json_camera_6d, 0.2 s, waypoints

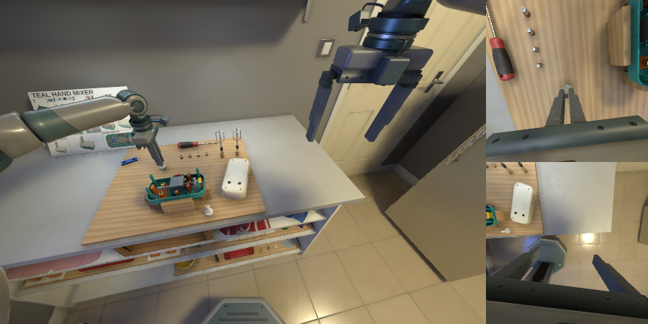R 225 -63 372, 0 73 69, 100 0 0, 128. L -360 -3 703, 0 73 69, 17 68 -72, 11. Base. Camera 1404, 0 -73 -69
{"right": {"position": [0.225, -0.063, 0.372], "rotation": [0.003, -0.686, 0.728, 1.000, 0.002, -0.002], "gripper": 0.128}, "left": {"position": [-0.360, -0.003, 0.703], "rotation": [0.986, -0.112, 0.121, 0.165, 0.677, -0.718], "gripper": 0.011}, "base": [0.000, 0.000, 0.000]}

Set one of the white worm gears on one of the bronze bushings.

{"right": {"position": [0.226, -0.062, 0.372], "rotation": [0.003, -0.687, 0.727, 1.000, 0.002, -0.002], "gripper": 0.128}, "left": {"position": [-0.346, -0.033, 0.629], "rotation": [0.986, -0.112, 0.121, 0.165, 0.678, -0.717], "gripper": 0.000}, "base": [0.001, 0.000, 0.000]}
